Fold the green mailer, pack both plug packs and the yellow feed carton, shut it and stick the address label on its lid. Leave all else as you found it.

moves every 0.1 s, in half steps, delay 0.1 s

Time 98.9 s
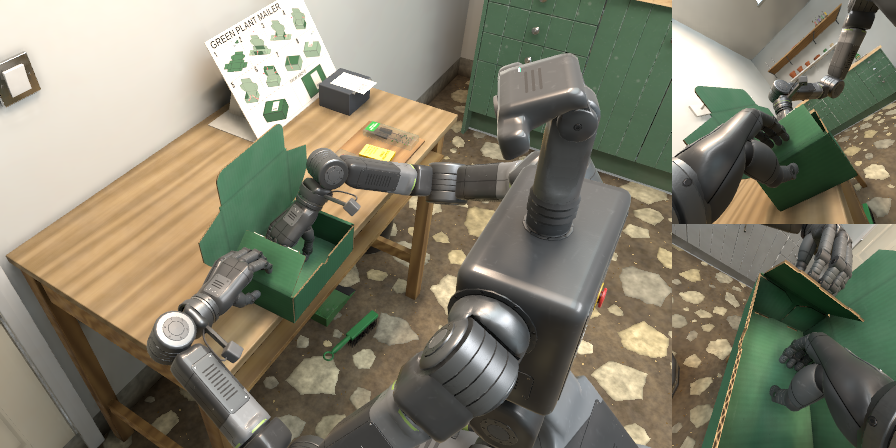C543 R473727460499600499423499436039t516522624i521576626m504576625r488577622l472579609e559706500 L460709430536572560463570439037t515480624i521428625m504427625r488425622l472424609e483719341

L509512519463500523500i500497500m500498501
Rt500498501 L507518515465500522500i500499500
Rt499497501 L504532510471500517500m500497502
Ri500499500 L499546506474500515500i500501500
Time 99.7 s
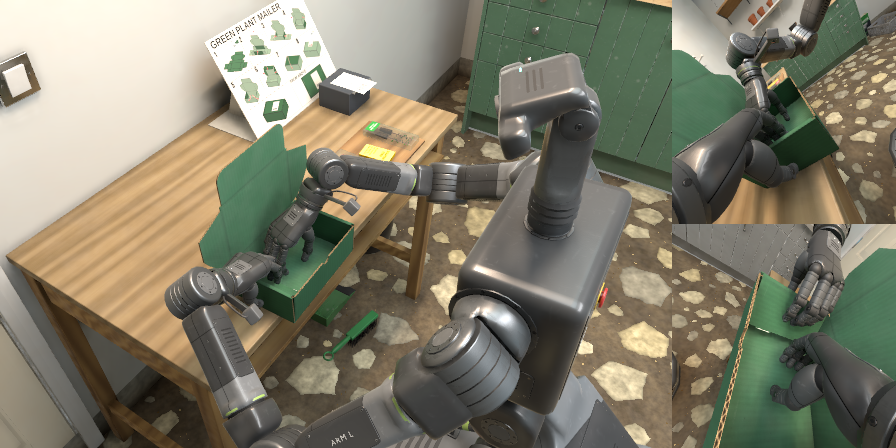C543 R473727460500600499423500436039t516522624i521576625m505575625r488577622l472579609e559706500 L461721433516596525451529418041t515480624i521424625m504423626r488425622l472424609e475712343

Rt499491501 L501518508480500514500i500502500m500502500
Rt498490501 Li500503500
Rt498489501 Lm500502500
Ri500498501
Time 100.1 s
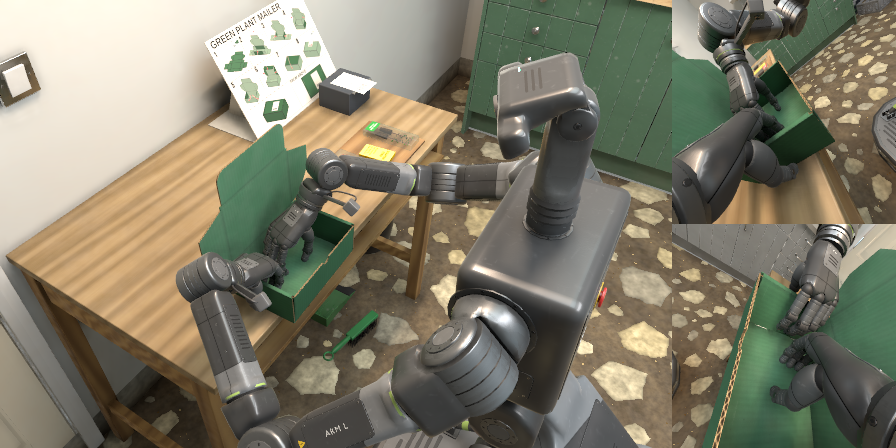C543 R473727459500600500423500436039t516521624i521576625m504576625r488577622l472579609e559706500 L461724434508599514449516415040t515480624i521425625m503424626r488425622l472424609e473709346

Rt498488501i500499501m499504501 Lm501502499
Rt498488501 Lt500499500m501503499r500501500l500502500
Rt498489501 L500502500498500500500t500495500i500501500r500505500l500506500
Rm500502501 L498502500494500503500i499500500m500502499
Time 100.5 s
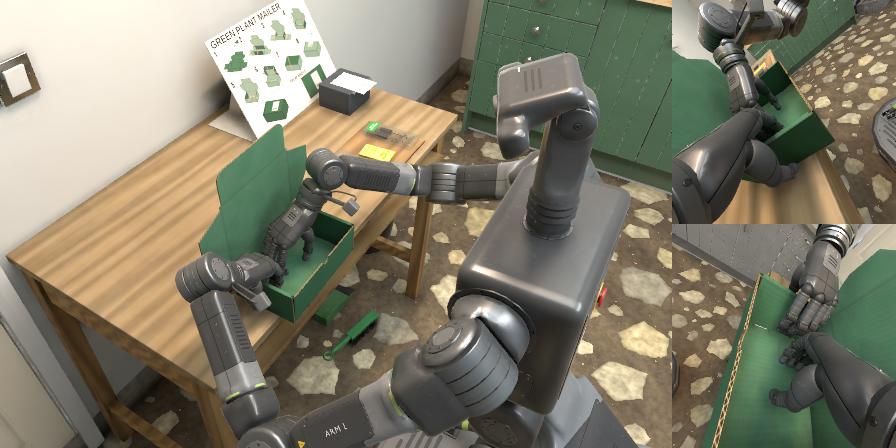C543 R473727459500600500423500436044t515517624i521575625m504577625r488577622l472579609e559706500 L461724434508599514449516415039t515480624i521426625m504425626r488426622l472425609e473709346

Ri500500501 L498500498492500503500t500496500i500499500r500505500l500505500
Rt499494500 L498500500491500506500t500496500i500499500r500499500l500505500
Ri500501500m500501501 L498500498491500506500t500496500i501500500l500505500
Rt500498500 L498500498491500506500t500496500l500505500
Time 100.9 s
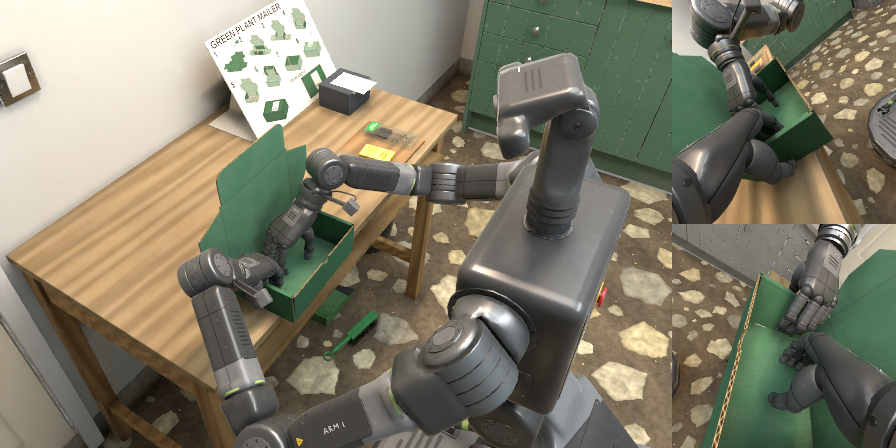C543 R473727460500600500423500436049t514512625i521575626m504578626r488577622l472579609e559706500 L461724433505599509449510415033t515474624i521425625m504426625r487427622l472432609e472708346

Rt500499500m500500501 L498500498492500503500t500496500m500501500l501500500
Rt500501500 L496500499492500503500t500496500l501499500
Rt500502500m500499501 L496502499492500503500
Rt501503500 L498502498491498506500t500497500m500501500
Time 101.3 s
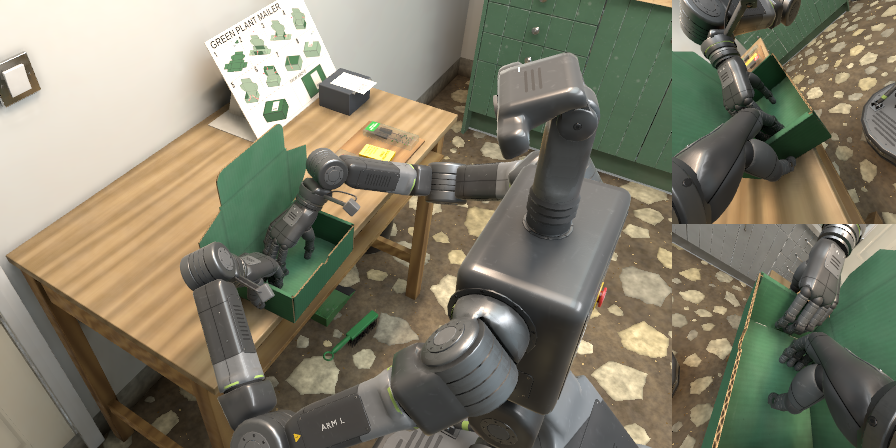C543 R473727460500600500423500436050t514512625i521576625m504578625r488577622l472579609e559706500 L460724432502600503448504415028t515469624i522425625m504426626r487427622l472432609e471707347

Rt501504500 Lt500497500i499500500
Rt501505500m500498501 Lt500497500
Rt501506500 L498500500502500498500t500497500
Rt501507500m500497501 L496500499505500495500t500499500
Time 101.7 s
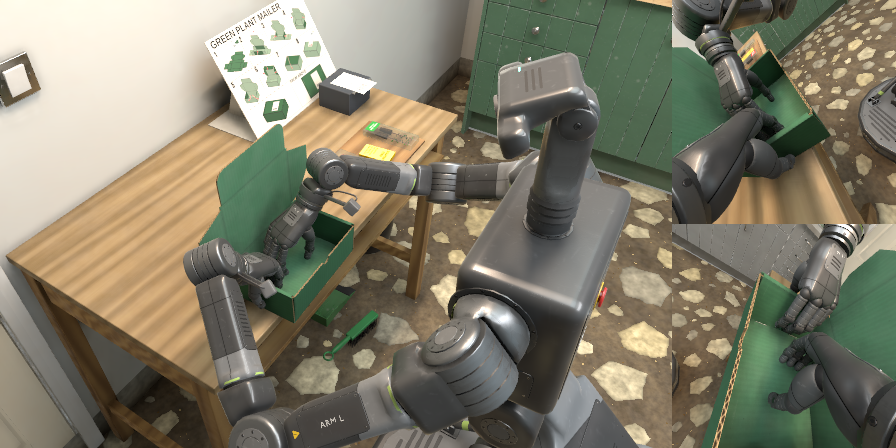C543 R473727460499600500423500436050t514512625i521576625m504579625r488577622l472579609e559706500 L460724432500600500449500414026t515466624i521425625m504426626r487427622l472431609e470706348

Rt501508500 L496498499509500494500t501492497i500506499m500504499r500502500l500498500
Rt501509500m500496500 L496498499509500494500t502479491i500513497m500508497r500504499
Rt501510500 L498496498509500494500t504469484i500519495m500512496r500506499l500501500
Ri499500500m500495500 L498496498509500494500t503470485i500519495r501506498
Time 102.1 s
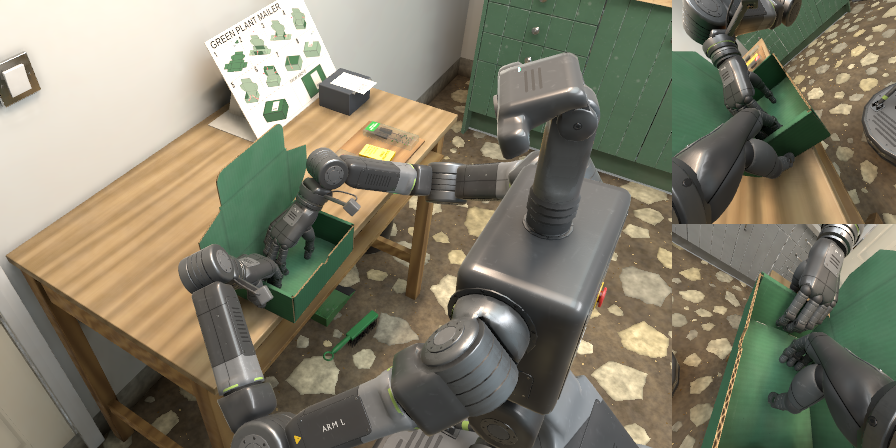C543 R473727460500600500423500436050t514513625i521576625m504579625r488577622l472579609e559706500 L460724432504600506448507415021t516463623i521427625m504426625r487427622l472429609e471707346

Rt502511499 L498494500509500494500r501507498
Rt502512499m500494500 L498492502511500494500i499516496m500509497
Rt502513499 L500490502511500494500t503473486m500507498r500504500l500501500
L501488504511500494500i499512497l500502500
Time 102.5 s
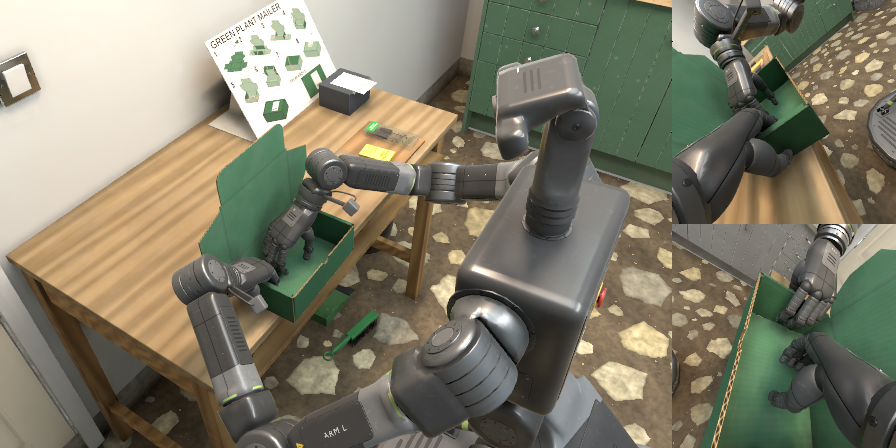C543 R473727460500600500423500436045t515516625i521575625m504577625r488577622l472579609e559706500 L459725431507599511449514415008t516457622i521435624m504434623r488433620l472431609e473708344

L503486506511500494500t503475487i500511497m501505499
Rt501507499 L503486506511500494500t504475487i500511496m501505499r500502500l500502500
Ri500502501 L503486506506500497500i500512496m500505499r500502500l501502500
Rt501502500m500501501 L503488506498500502500t504473486r500502500
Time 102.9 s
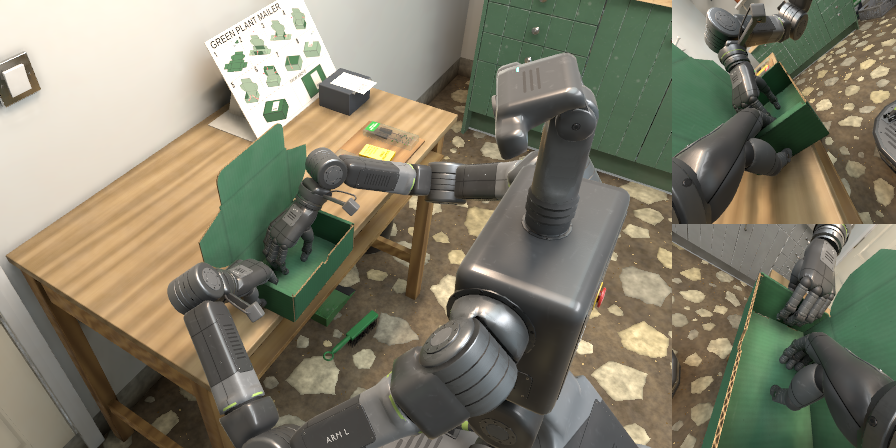C543 R473727460500600500423500436036t516523624i521575625m504573625r488577622l472579609e559706500 L459725431511598517450520416004t515456622i521437624m504436624r488435621l472432609e474710343

Rt500501500 L503488508493500505500m500505498r500503500
Rt500499500m500502501 L503490508491500506500i499512496m500506498r500503499l500502500
Rt500498500i500503501m500503501 L503492508491500506500t504473485i499513495r500504499
Rt500497501m500504501 L503492508491500508500
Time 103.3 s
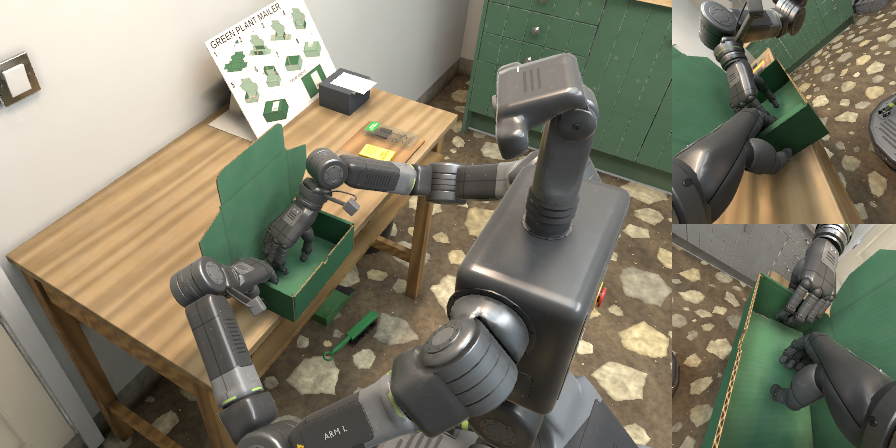C543 R473727460500600500423499436035t516524624i521575625m504573625r488577622l472579609e559706500 L459724431508599511449514415004t516455622i521437624m504436624r488436621l473434609e473709344

Rt500496501m500505501 L503492508493500505500l500502500
Rt500494501i500504501 Li500513496
Rt500493501m500505501
Rt499491501m500505501 Ll499501500
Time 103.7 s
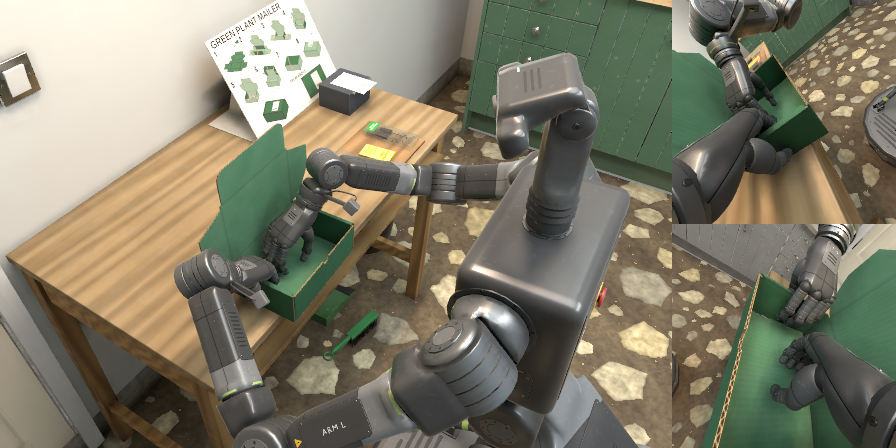C543 R473727460499600499423499436036t516524624i521575625m504574625r488577622l472579609e559706500 L459724431505600507448508415004t515456622i521437624m504437624r488436621l473435610e472707345

Rt499490501m500505501
Rt499489501m500505501 L503494506504498499500t503476488i500511496m501505499
Rt499489501i499505501m500505501 L501498504511498494500t502481491i500508497m501503499
Rt499489501 L501500504518500489500t502484493i500506498r500502499
Ri500506501 L500502502522500486500t501486495i499504499m500501500
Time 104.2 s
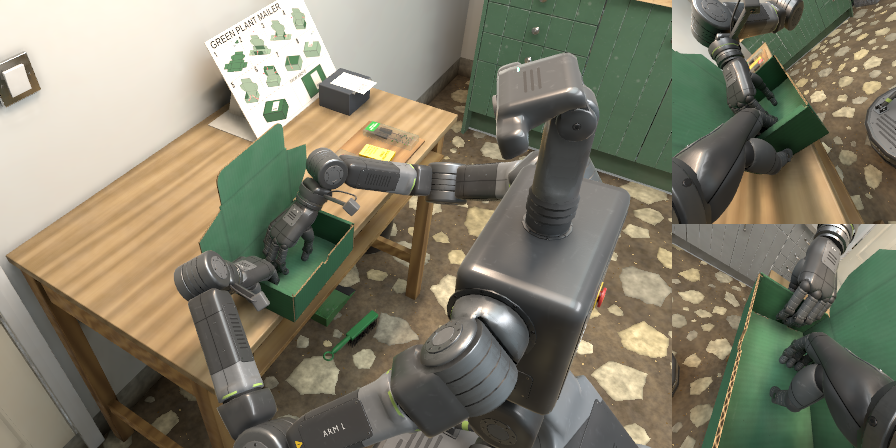C543 R473727460500600500423499436041t515520624i521575625m504576625r488577622l472579609e559706500 L459724431506599510449512415004t515456623i521438624m504437624r488437621l472435610e472708344

L501506504520500486500t501488495i500503499r500501500
Rt500492501 L501512504515500491500t501488496m500500501l501501499
L501520504509498494500t501489496i500502500
Rt500494501i500506501 L501526506505498495500i500501500m500501499
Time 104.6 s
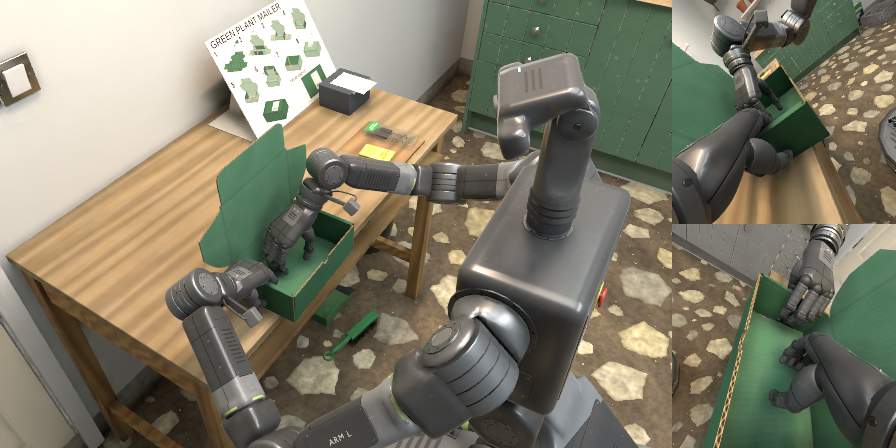C543 R473727460500600500423500436046t515516624i521575625m504578625r488577622l472579609e559706500 L459725431513597522449526418006t515458623i521438624m504437625r488437621l472434609e475711342

Rt500496501m499502501 L503532506505498495500t501490497l500501500
L503536506505498493500t501488495i500503499l500501500
Rt500498500m500501501 L503538504t501487495
Rt501499500m500500501 L503538504l501501500
